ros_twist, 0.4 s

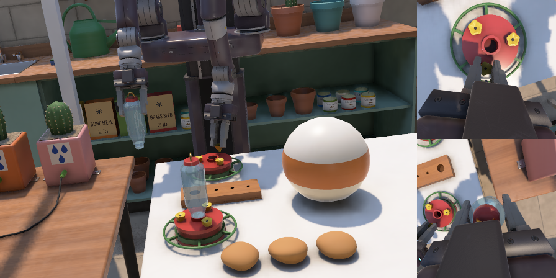R 502 -143 229, 45 5 -89, 11 -99 0, 56. L 417 88 83, 41 -11 -90, -26 -97 0, 21. Camera 1797 337 616, -92 -19 -34, -16 98 -11

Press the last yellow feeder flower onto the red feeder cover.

right_twist: {linear: {x: 0.000, y: 0.000, z: 0.000}, angular: {x: 0.00, y: 0.00, z: 0.00}}
right_gripper: {position: 0.049}
left_twist: {linear: {x: -0.002, y: -0.001, z: -0.002}, angular: {x: 0.00, y: 0.00, z: 0.00}}
left_gripper: {position: 0.000}
